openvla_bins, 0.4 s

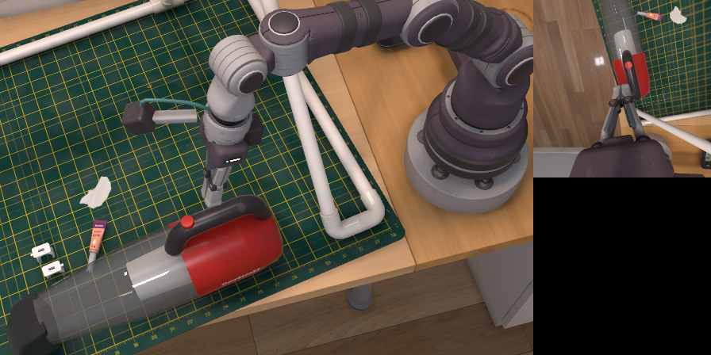R -59 15 745, -18 60 78, -38 -78 50, 0. Camera 880, -5 -50 -86

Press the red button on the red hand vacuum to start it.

108 137 143 126 119 131 0
